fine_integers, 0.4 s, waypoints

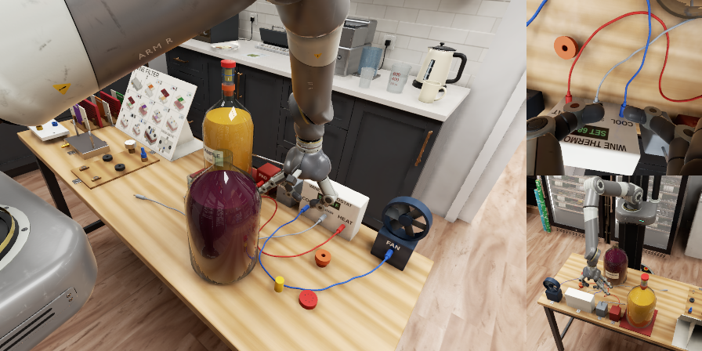R 656 -160 111, 8 -7 -99, 5 100 -6, 24, tips 0 -25 158, 30 125 157, 0 22 160, -30 123 158. Base. Camera 53 -359 610, 72 40 -56, 52 -85 6
65648,-15963,11057,722,30542,-971,2414,0,-2519,15796,3034,12468,15697,0,2226,15995,-3034,12334,15829,0,0,0

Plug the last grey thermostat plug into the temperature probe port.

60371,-3262,20189,4077,30953,-160,2421,0,-2523,15791,3034,12506,15716,0,2215,16003,-3034,12499,15733,14,0,2
